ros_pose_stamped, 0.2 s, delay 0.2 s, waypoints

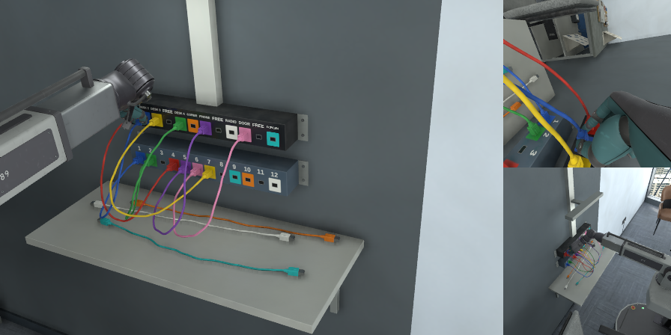R 777 123 271, 67 1 -74, -2 100 0, 0, tips 15 36 122, 17 59 122, 7 33 70, -8 29 63, -17 30 56. Base. Camera -254 -810 820, 76 45 -46, 49 -87 -5
pose: {position: {x: 0.7775, y: 0.1226, z: 0.2714}, orientation: {x: -0.008, y: 0.933, z: 0.001, w: 0.359}}
gripper: {position: 0.0000}
thumb: {thumb_x: 0.0149, thumb_y: 0.0363, thumb_z: 0.1223}
index: {index_x: 0.0172, index_y: 0.0594, index_z: 0.1219}
middle: {middle_x: 0.0070, middle_y: 0.0325, middle_z: 0.0696}
ring: {ring_x: -0.0076, ring_y: 0.0285, ring_z: 0.0632}
little: {little_x: -0.0171, little_y: 0.0305, little_z: 0.0560}
base: {forward: 0.0000, left: 0.0000, turn_left: 0.000}

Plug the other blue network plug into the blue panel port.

pose: {position: {x: 0.7836, y: 0.1230, z: 0.2701}, orientation: {x: -0.026, y: 0.931, z: -0.002, w: 0.364}}
thumb: {thumb_x: 0.0193, thumb_y: 0.0707, thumb_z: 0.1040}
index: {index_x: 0.0214, index_y: 0.0298, index_z: 0.1091}
middle: {middle_x: 0.0070, middle_y: 0.0327, middle_z: 0.0691}
ring: {ring_x: -0.0086, ring_y: 0.0282, ring_z: 0.0624}
little: {little_x: -0.0165, little_y: 0.0308, little_z: 0.0573}
base: {forward: -0.0001, left: 0.0000, turn_left: 0.000}
